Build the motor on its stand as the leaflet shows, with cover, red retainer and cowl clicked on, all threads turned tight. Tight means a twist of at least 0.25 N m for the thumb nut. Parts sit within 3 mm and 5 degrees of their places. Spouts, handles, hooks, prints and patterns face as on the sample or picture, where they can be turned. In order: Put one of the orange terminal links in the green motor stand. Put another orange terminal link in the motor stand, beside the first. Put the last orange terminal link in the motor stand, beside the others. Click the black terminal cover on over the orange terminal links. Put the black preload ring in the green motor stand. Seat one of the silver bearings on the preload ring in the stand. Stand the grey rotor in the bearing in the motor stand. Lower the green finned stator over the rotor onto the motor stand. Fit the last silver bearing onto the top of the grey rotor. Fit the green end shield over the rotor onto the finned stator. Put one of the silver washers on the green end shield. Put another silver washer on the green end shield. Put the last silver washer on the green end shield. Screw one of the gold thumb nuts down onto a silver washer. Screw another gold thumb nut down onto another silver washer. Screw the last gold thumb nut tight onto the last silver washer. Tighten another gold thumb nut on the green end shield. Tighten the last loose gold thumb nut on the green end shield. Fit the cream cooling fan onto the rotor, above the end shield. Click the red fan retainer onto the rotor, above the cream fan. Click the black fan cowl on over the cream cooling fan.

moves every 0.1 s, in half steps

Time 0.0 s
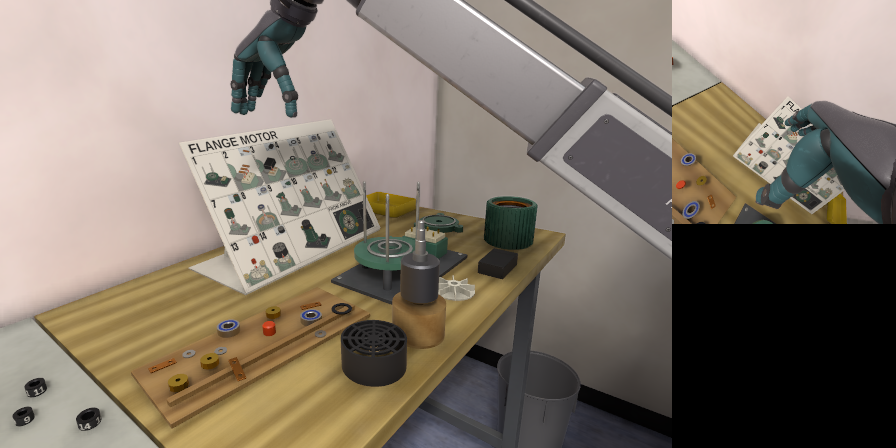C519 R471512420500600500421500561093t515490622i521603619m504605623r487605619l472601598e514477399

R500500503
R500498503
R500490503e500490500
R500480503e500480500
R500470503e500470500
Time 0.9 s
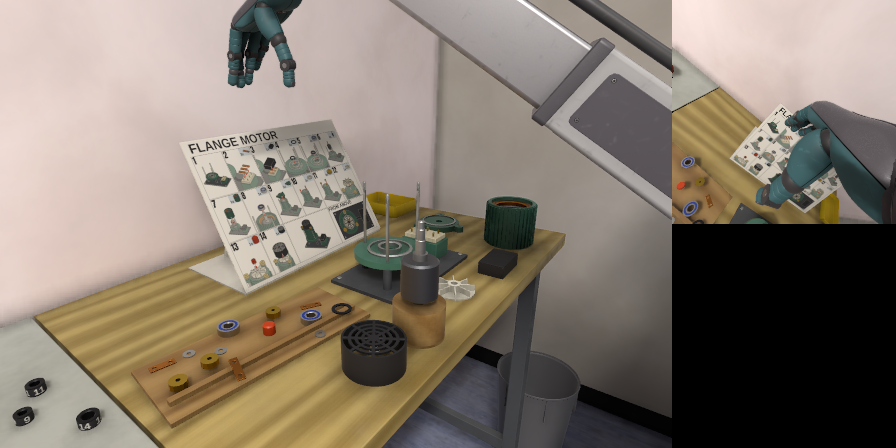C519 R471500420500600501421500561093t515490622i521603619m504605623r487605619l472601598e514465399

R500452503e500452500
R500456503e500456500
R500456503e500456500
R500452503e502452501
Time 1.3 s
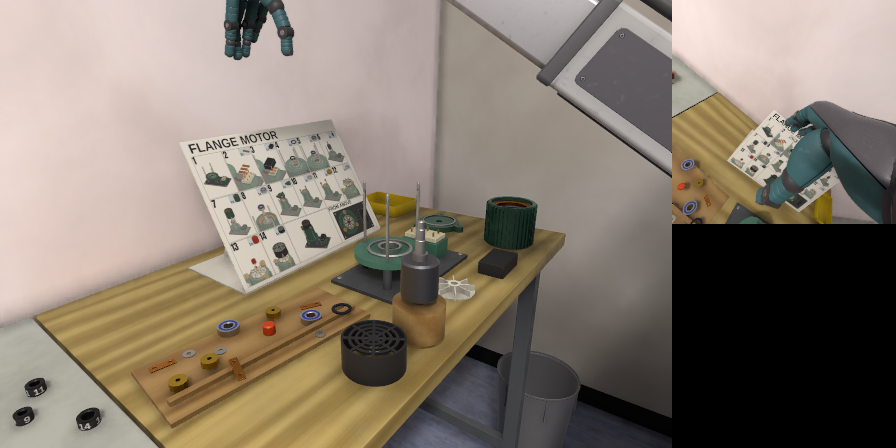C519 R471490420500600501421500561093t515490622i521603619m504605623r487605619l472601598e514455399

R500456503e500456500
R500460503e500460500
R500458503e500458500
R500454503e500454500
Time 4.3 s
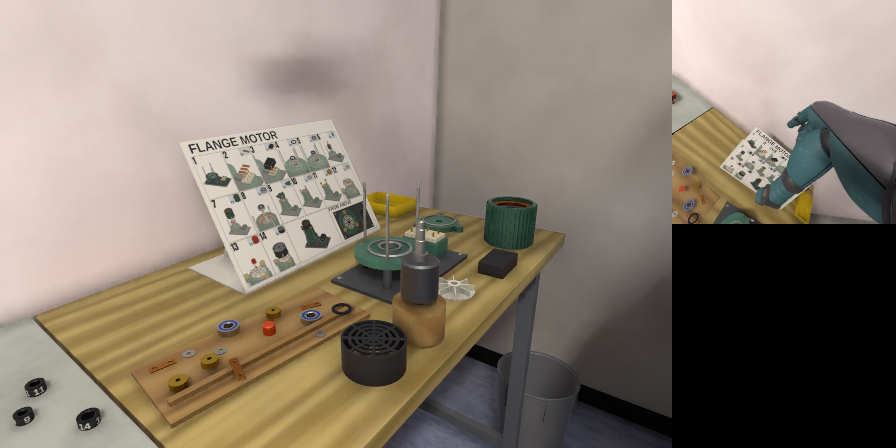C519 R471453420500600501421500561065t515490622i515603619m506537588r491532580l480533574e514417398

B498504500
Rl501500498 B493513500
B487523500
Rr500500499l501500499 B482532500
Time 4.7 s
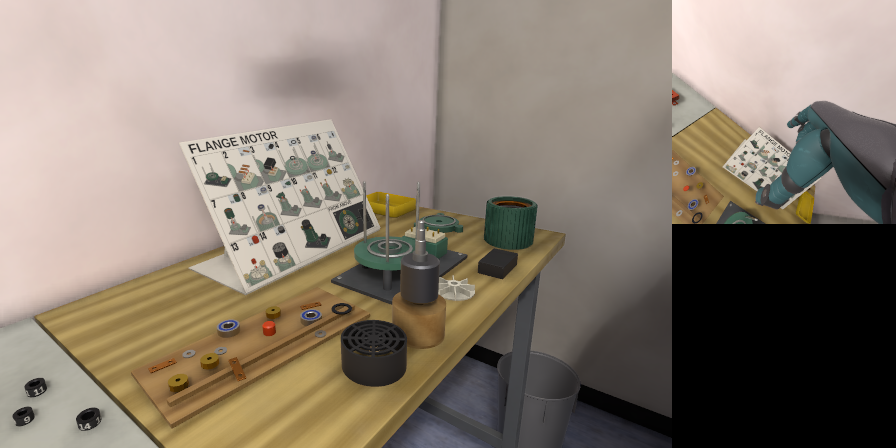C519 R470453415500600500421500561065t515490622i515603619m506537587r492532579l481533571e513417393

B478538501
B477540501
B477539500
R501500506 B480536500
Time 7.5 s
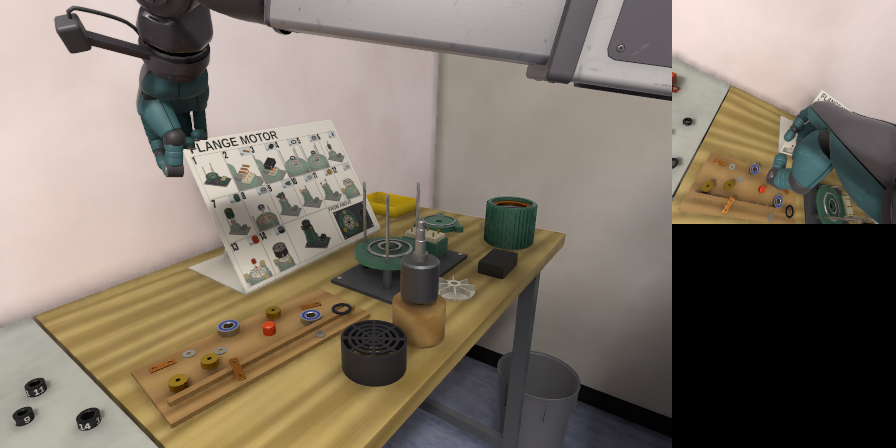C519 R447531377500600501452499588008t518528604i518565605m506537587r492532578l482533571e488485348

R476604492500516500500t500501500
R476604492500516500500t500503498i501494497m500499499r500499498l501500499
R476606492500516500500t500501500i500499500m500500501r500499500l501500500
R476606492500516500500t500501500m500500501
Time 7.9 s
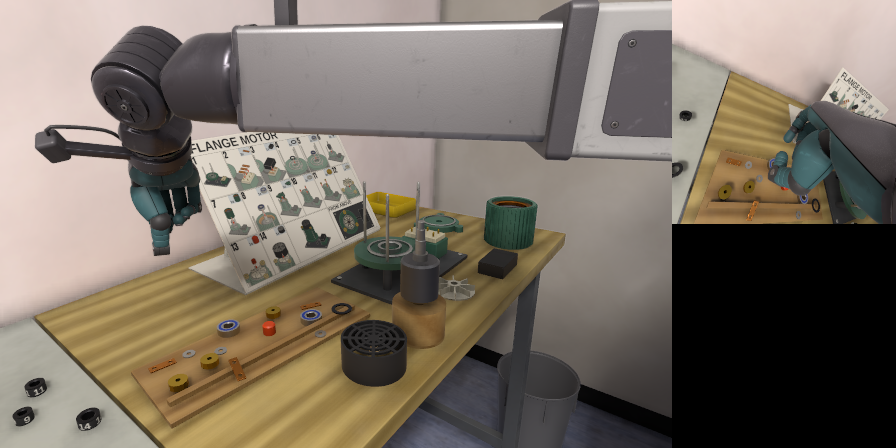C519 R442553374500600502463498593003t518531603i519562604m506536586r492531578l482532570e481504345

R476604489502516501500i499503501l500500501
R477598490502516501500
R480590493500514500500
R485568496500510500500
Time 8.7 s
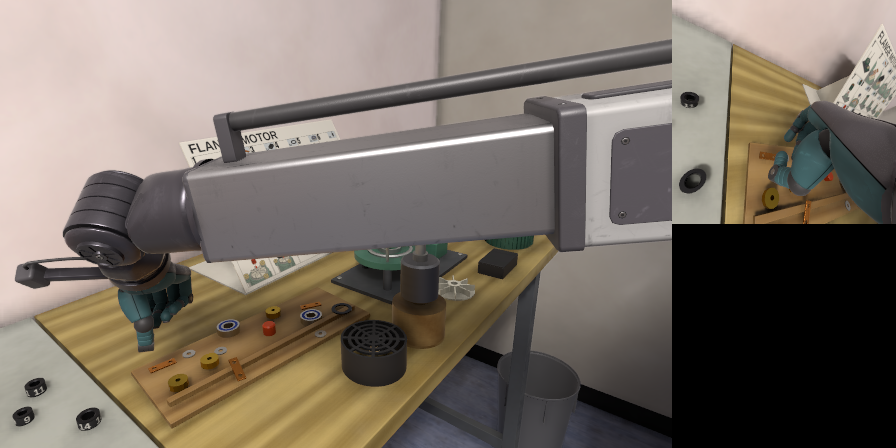C519 R436580371499600502476498597004t518531604i518564605m506536587r492531579l482532571e471528341

hold
hold
hold
R500500503
R502500504
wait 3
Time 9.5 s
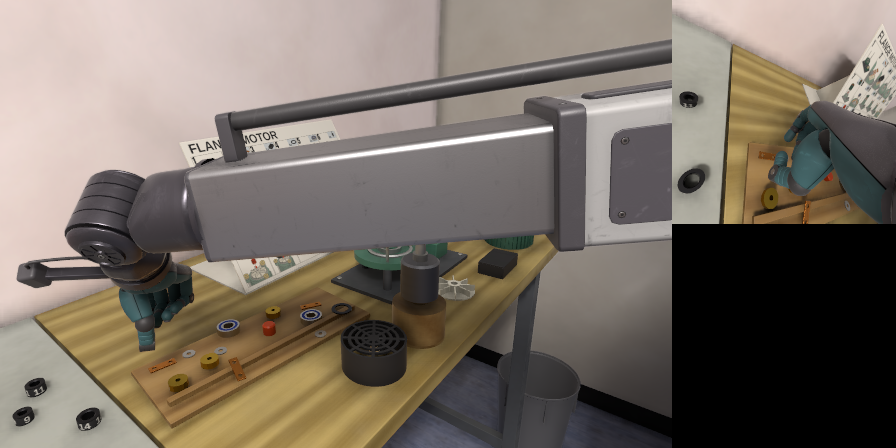C519 R436580372499600502476498597004t518531604i518564605m506536587r492531579l482532571e471528341

R500514503500502500500
R501532506
R501550506
R502556504
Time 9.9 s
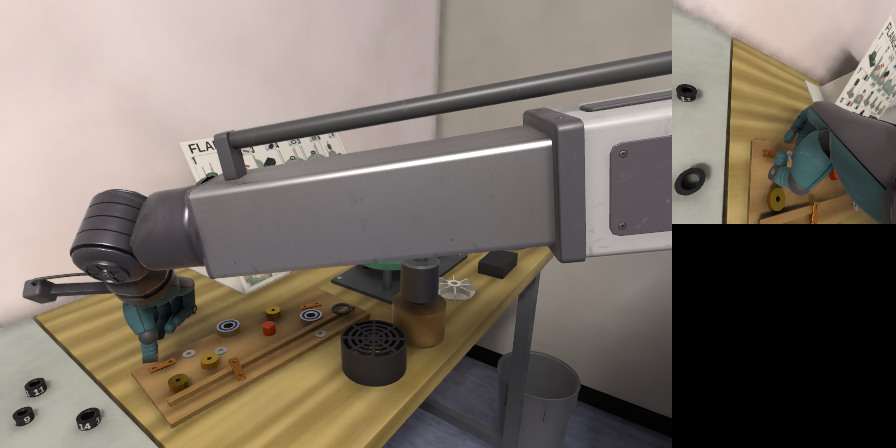C519 R436586372499600502477498597004t518531604i518564605m506536587r492531579l482532571e471533342

R502544501
R500524503
hold
hold
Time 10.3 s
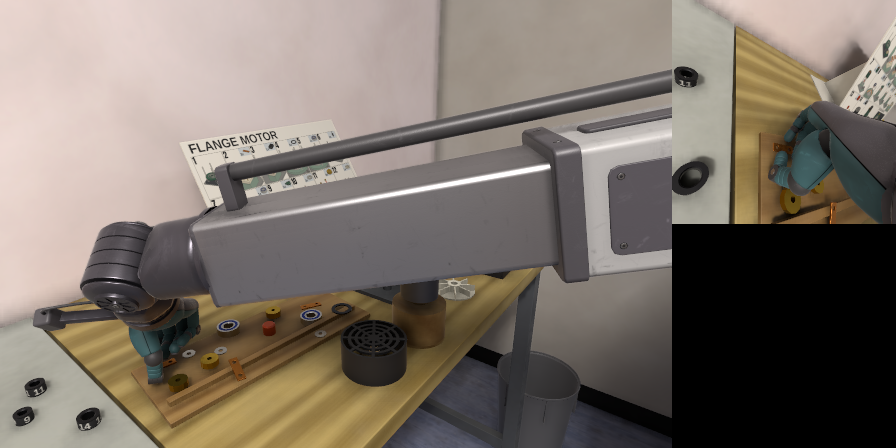C519 R436593372499600502477498597004t518531604i518564605m506536587r492531579l482532571e471539342

hold
R500502503
R502506504
R502510507
R504510508
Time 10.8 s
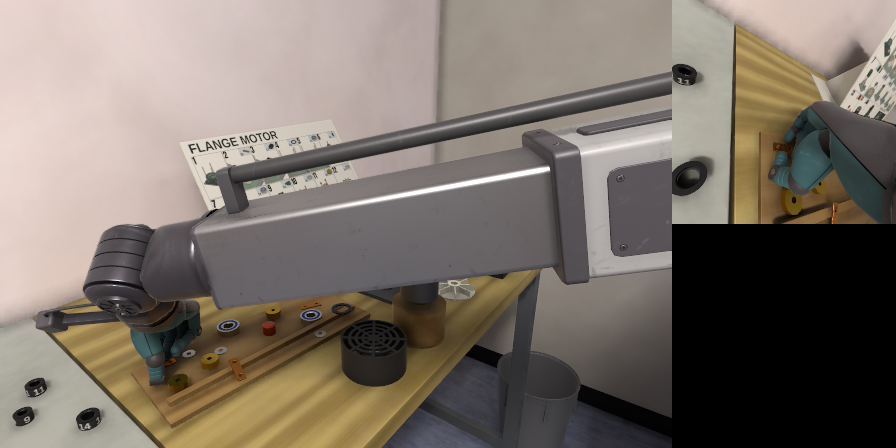C519 R436594373499600502477498597004t518531604i518564604m506536587r492531579l482532571e471539342

R500498500
hold
hold
R500500503
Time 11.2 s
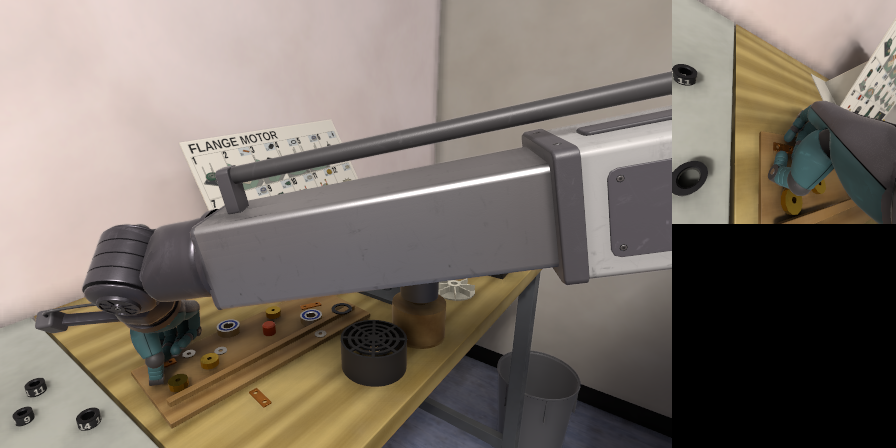C519 R436594373499600502477498597004t518531604i518564605m506536587r492531579l482532571e471539342

hold
hold
R502502501
R502504501
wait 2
Rt499503500i500497500
Rt500505500i501496500
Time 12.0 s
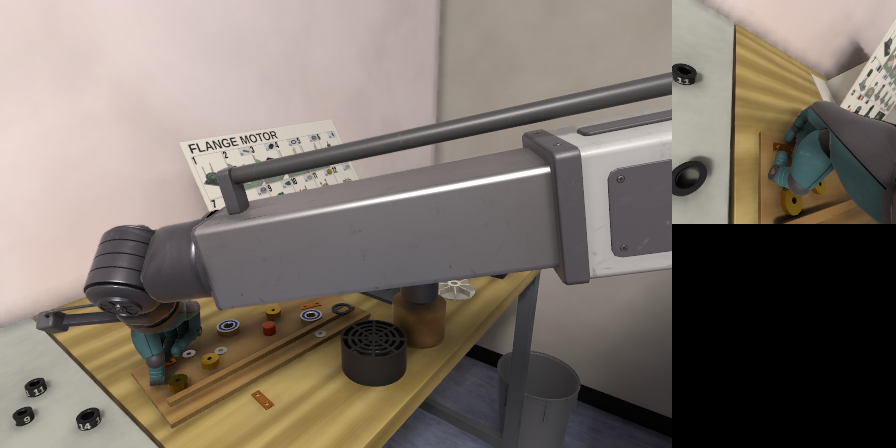C519 R436594373499600502477498597003t518532604i518564604m506536587r492531579l482532571e471540342

hold
Ri500496500
Ri500496500
Rt500502500i501496499
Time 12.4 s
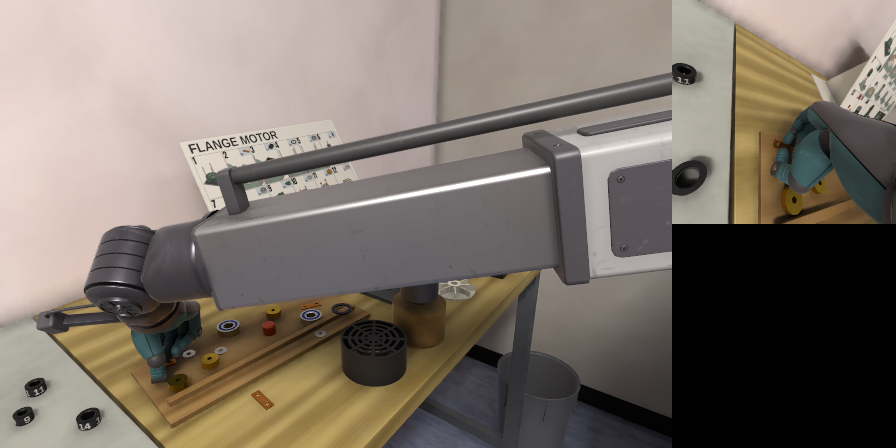C519 R436594373499600502477498597000t518536604i519558604m506536587r492531579l482532571e471540342

Rt500503500i501496499
R500504503t500499500i500499500m500500499
Rt500502498i500497498m500499497r500500497l501500498
R500502503m500498496r500499496l502499496
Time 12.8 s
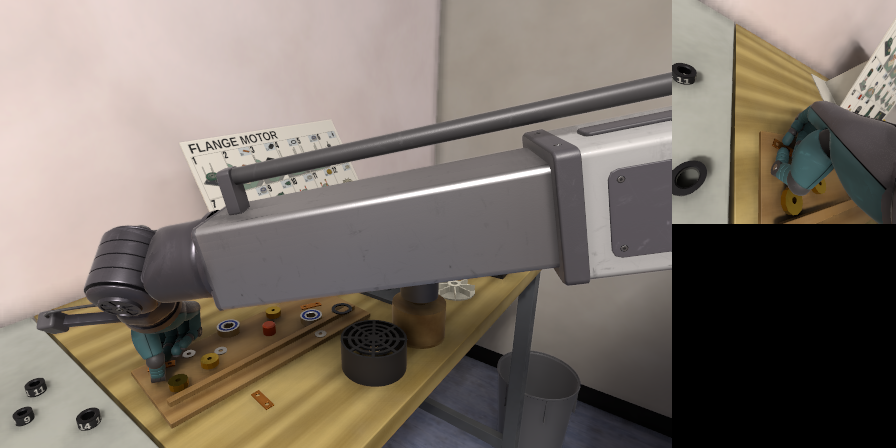C519 R436594373499600502477498597000t518536603i519557603m506536586r492531578l482532570e471540342

Rt500504499i500496498m500498496r500499496
Ri501496498m500498496r500499496l502499496
Rm500498496r500499496l501499496
Rm500499496r500499496l501499496
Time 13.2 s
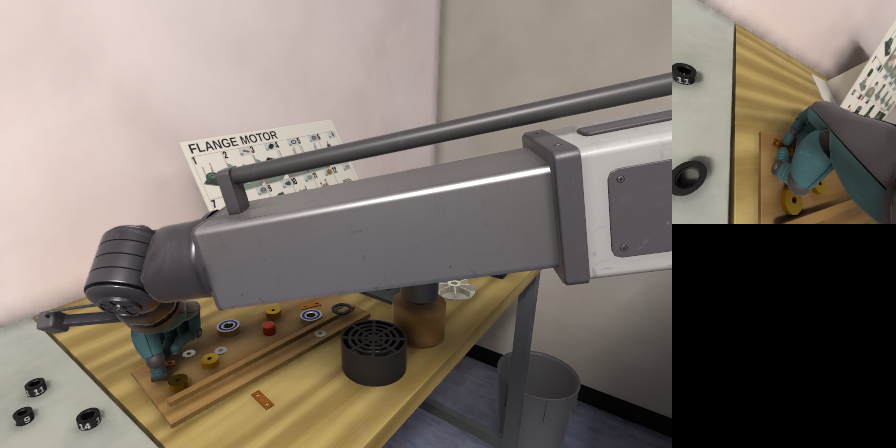C519 R436594373499600502477498597000t518537604i519557603m506533581r492530573l483531565e471540342

Rm500499496r500499496l501500497
R500498503t500503498m500499496r500499496l501500498
Rm500499496r500499496l500500498
R502492504
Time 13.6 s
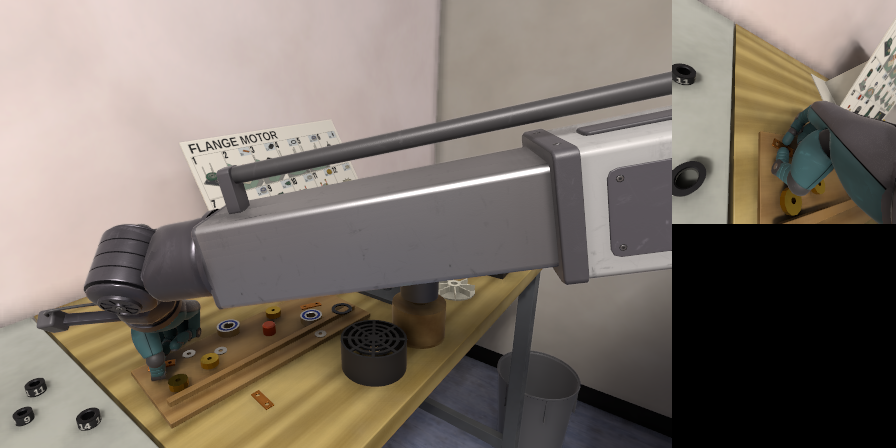C519 R436594373499600502477498597000t518537604i519557603m507532576r492528569l483530561e471539342

R506484509m500500497r500500497l500501499
R515476526500498500500
R529472547500494500500
R542468567500492500500
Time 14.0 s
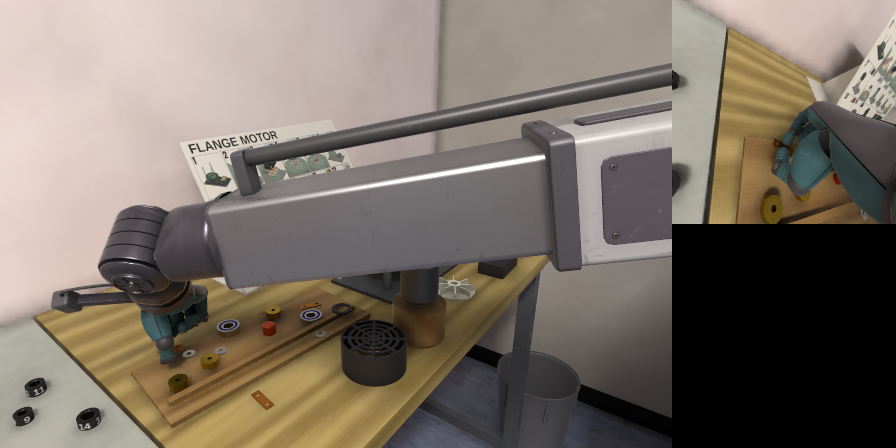C519 R439589378499600502475498597000t518537604i519557603m507532573r492528567l483531559e475535347

R553466580500490500500r499501498l501500500
R556466588500490500500
R558466589500490500500
R556466588500490500500
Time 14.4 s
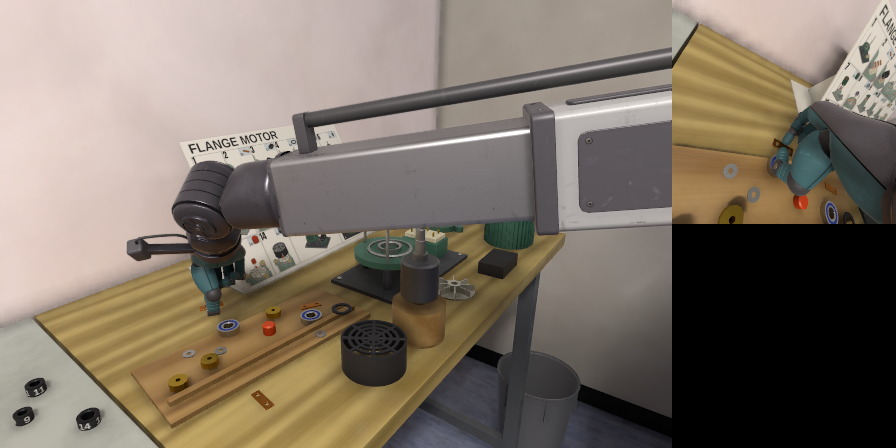C519 R451582396499600502468498595000t518537604i519557603m507532573r492529567l483531559e487529362

R556466588501488498500
R555466589500488500500
R557468591500490500500
R558468589500490500500
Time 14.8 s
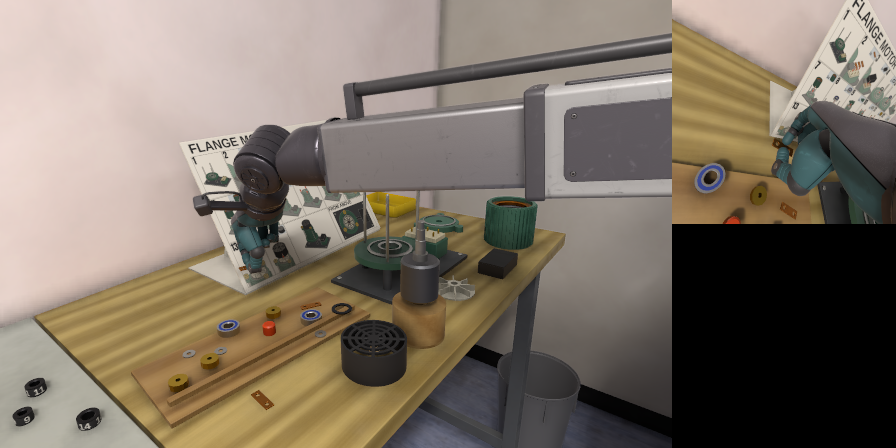C519 R462575414500600501460498592000t518537604i519557603m507532573r492529567l483531559e500523379

R556466588500490500500
R556466588500490500500
R556466588502490501500
R556468588503490500500
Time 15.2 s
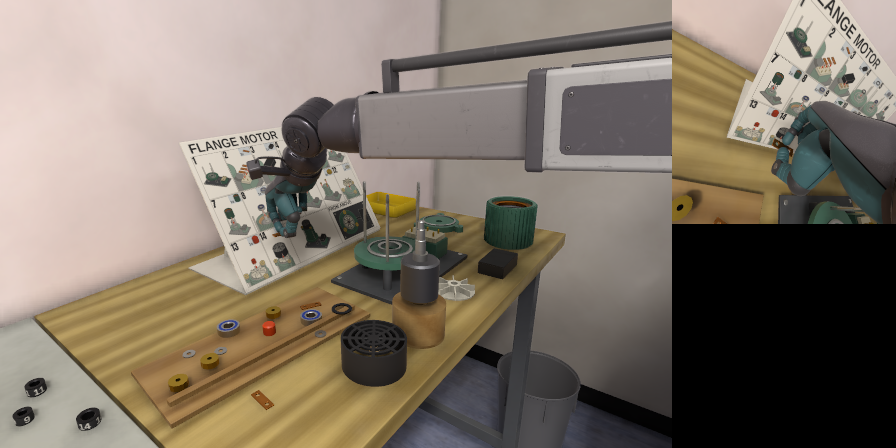C519 R474568433499600502453498588000t518537604i519557603m507532573r492529567l483531559e512517395

R558468589501490498500
R557466591500490500500
R556466588500490500500
R559472582500490500500
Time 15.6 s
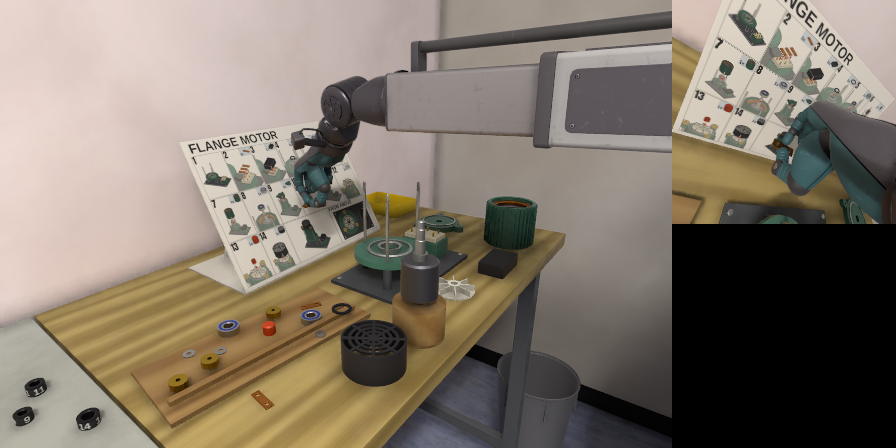C519 R486561451499600502446498584000t518537604i519557603m507532573r492529567l483531559e523511412

R565480574500490500500
R575496557502490501500
R585516537502488501500
R593532520500488500500
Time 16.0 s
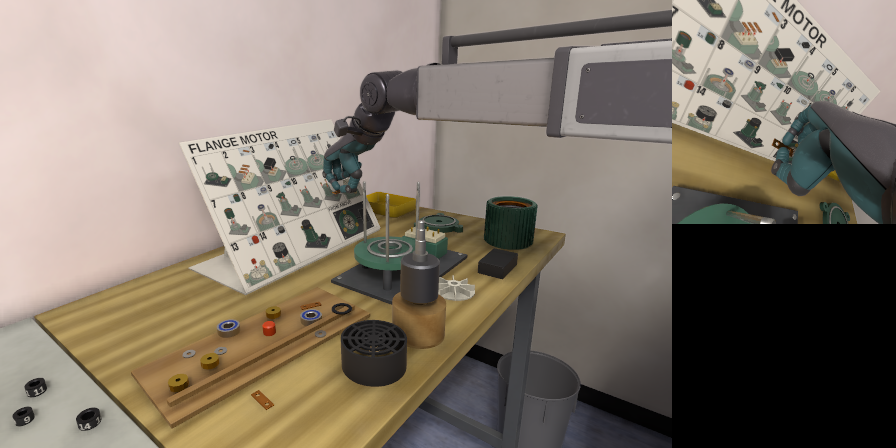C519 R502560463499600502440498580000t518537604i519557603m507532573r492529567l483531559e538510423

R597538511501490498500
R598540506498490499500
R601542506498490499500
R595542507500490500500
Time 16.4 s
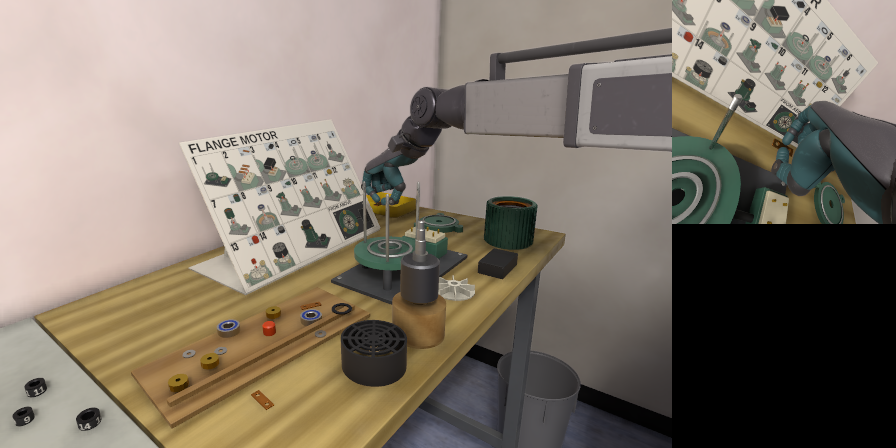C519 R523568465499600502434498575000t518537604i519557603m507532573r492529567l483531559e558517425

R586542505500490500500
R566534505
R542526504498496499500
R520514503
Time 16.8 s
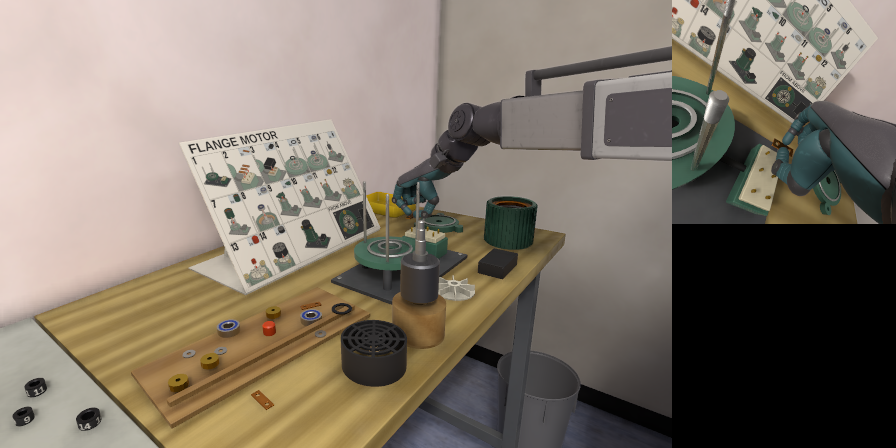C519 R537575466498600502430498572000t518537604i519557603m507532573r492529567l483531559e571523426

hold
hold
hold
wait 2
R498502499
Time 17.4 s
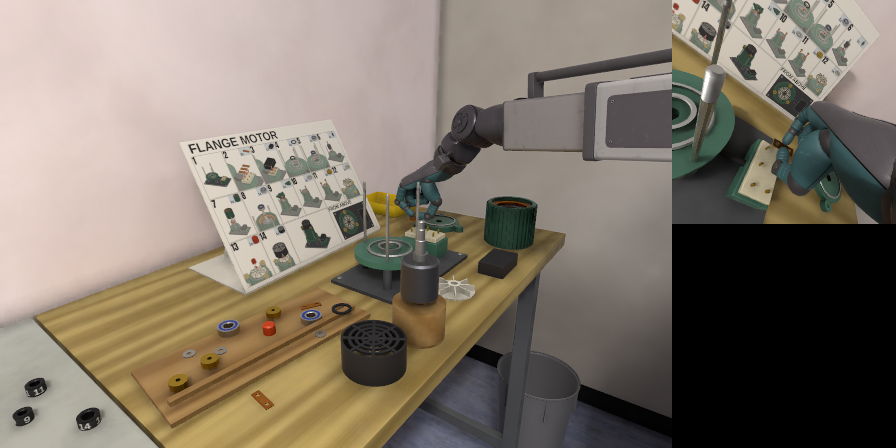C519 R538576466499600501430498571000t518537604i519557603m507532573r492529567l483531559e572524426

hold
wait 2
R497502500
R497504498500498500500
R497506498
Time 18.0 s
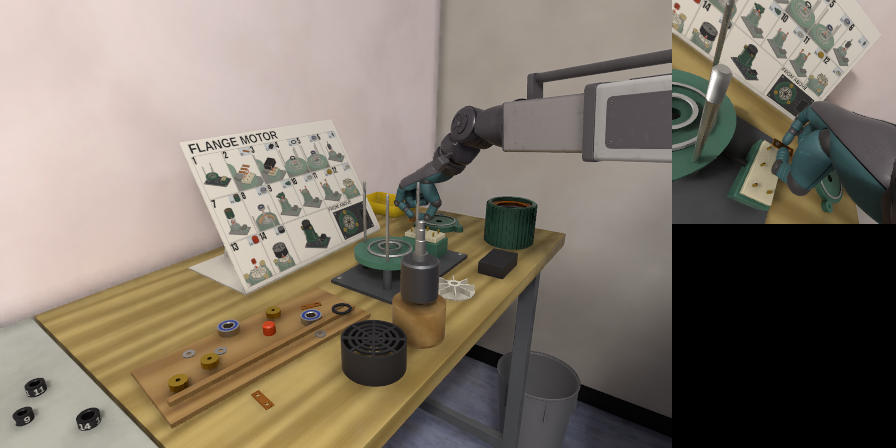C519 R538577466499600501429498571000t518537604i519557603m507532573r492529567l483531559e572524426

R498508499
R499510502
R499510502t501504497i500496499r500500498
R499510502
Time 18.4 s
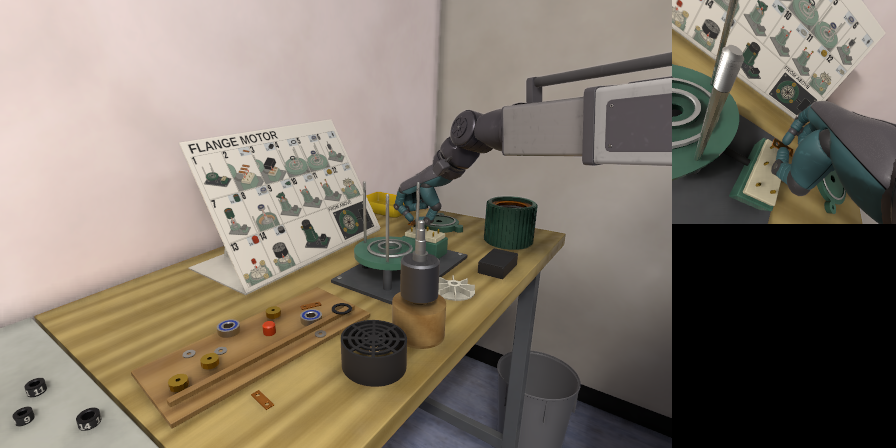C519 R538579466499600501429498570000t518537604i519557604m507532573r492529567l483531559e572526426

R500510500
R500510500
R499510502
R499510502
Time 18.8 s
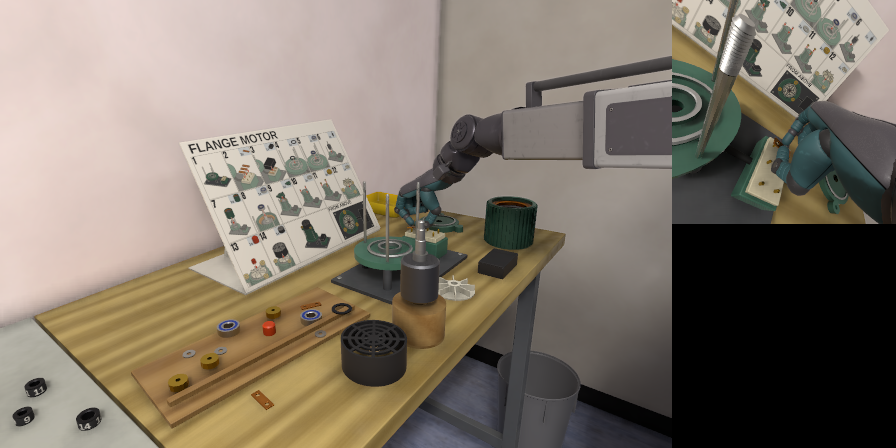C519 R538581466499600501429498570000t519540602i519555604m507532573r492529566l483531559e572527426

R500496500t499502500i501496497
Rt499502501
Ri501497498
Rt500502500
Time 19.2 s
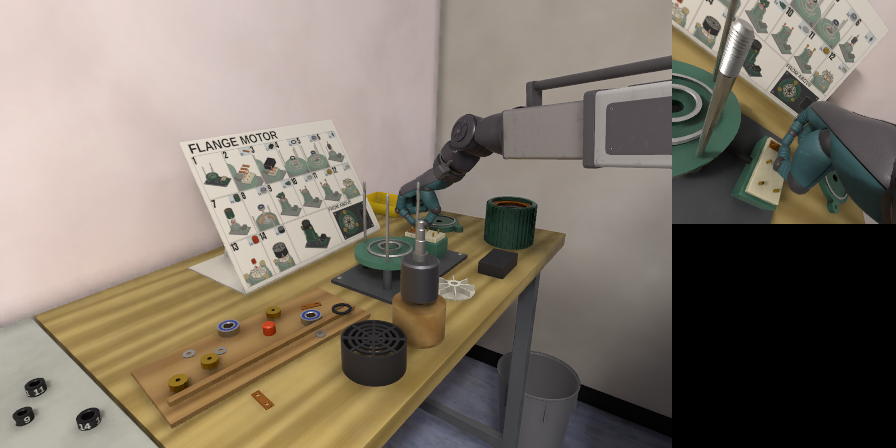C519 R538580466499600501429498570000t518541602i520553602m507532573r492529566l483531559e572527426

hold
Rt500502499i500497498
R497494500t500501500i500498499m500501501r500500499l500500502
R497484500t500497501i499503501m500502506r500500503l500501504
R499464502t500493503i499508502r499501506l500500507
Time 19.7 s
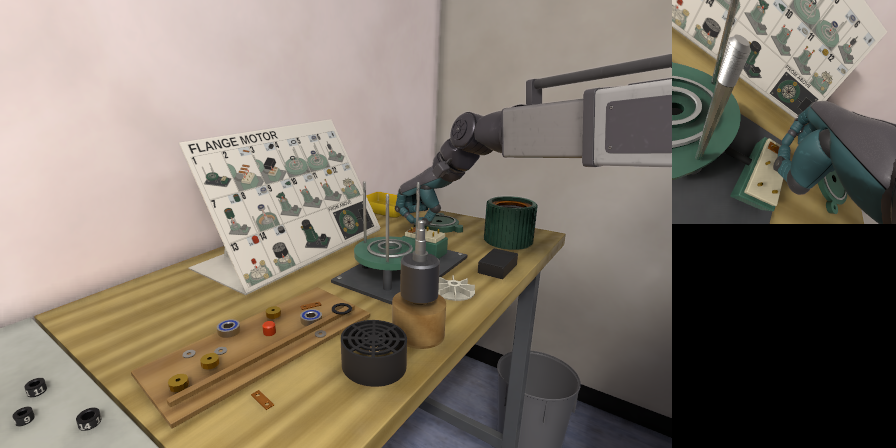C519 R538579466499600501429498570000t518541603i520554603m507533575r492529567l483531560e572526426

R499442502t499492502i498509502m500503511l499501507
R495428496500502500500t500494501r500501503
R486424489500506500500m500501505r500501503
R467428477500512500500i500501500m499501503r500501503l501501502
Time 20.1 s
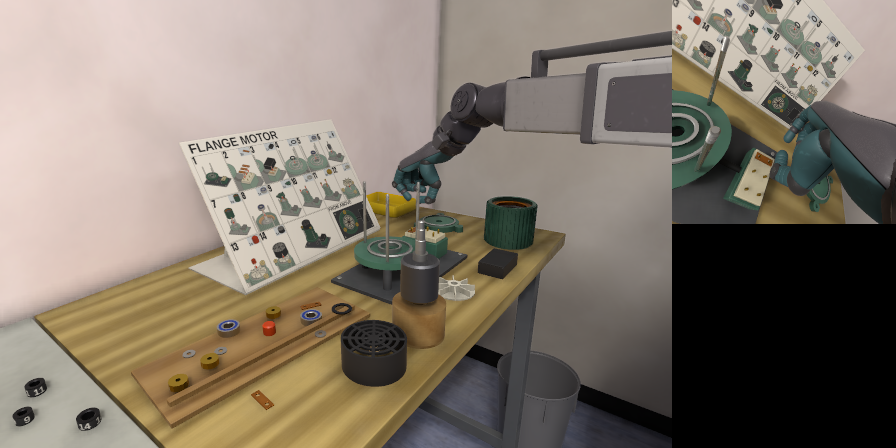C519 R537564465499600502430498572001t518533604i518563605m507536585r492530574l481532566e571514424

R448438463500520500500r500501503l501501502
R435446451500528500500r500501503l500501502
R427450445500530500500l500500502
R423454442500532500500l500500503
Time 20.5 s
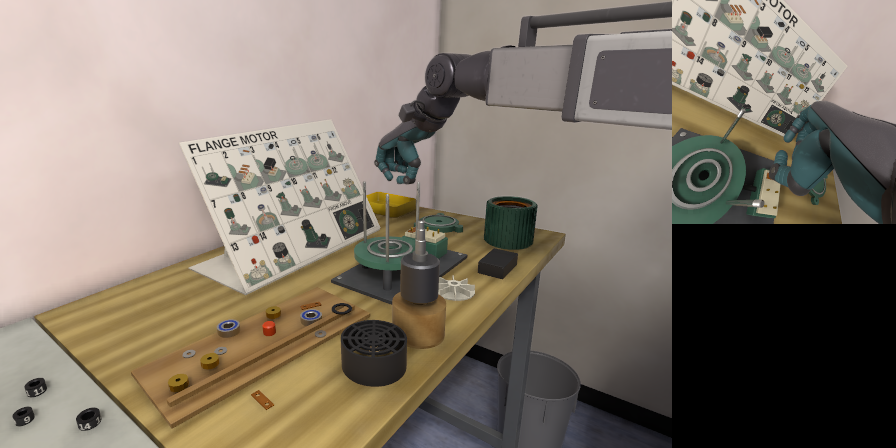C519 R524552455499600502445498583002t518533605i518563605m506536587r492532577l482533569e558504413

R423460439500532500500
R429472434500532500500
R440494427500532500500
R449514419500532500500
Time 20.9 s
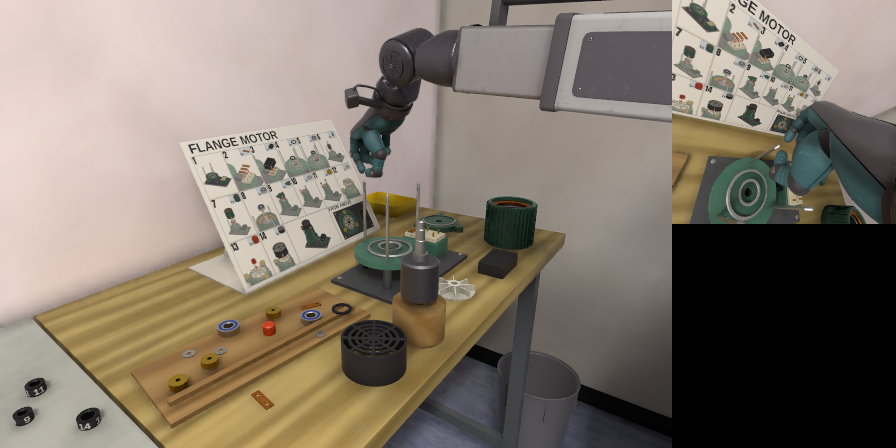C519 R511546443500600503463497593002t518533605i518563605m506536587r492532578l482532570e541499397

R454530412498532499500
R459538409498532499500
R459540409499532502500
R459540409499532502500
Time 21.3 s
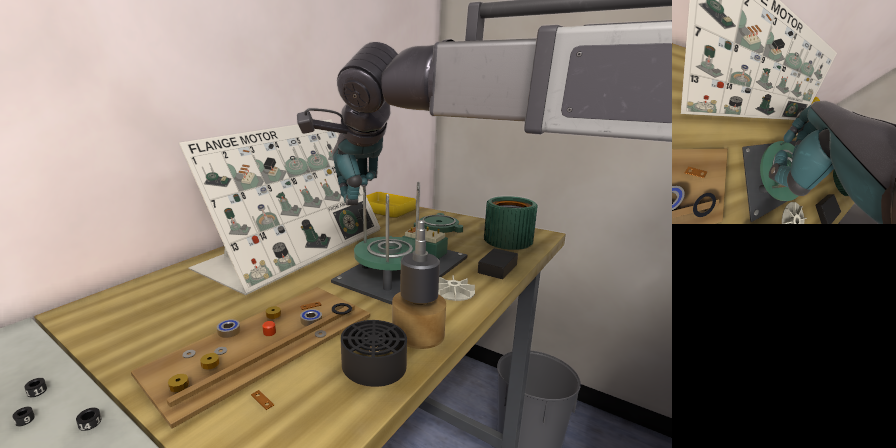C519 R501553421500600503489497599002t518533605i518563605m506536587r492532578l482532570e529505379

R459540409498532499500
R460540410498532499500
R460540410500532500500
R458540410499532502500
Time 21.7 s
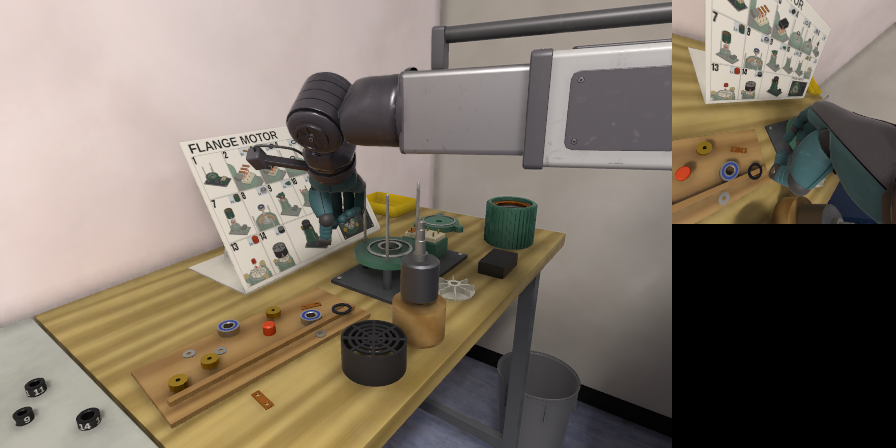C519 R492562402501600503512497599002t518533605i518563605m506536587r492532578l482532570e516512362

R458540410497532500500
R459540409497532500500
R460540410498532499500
R460540410498532499500
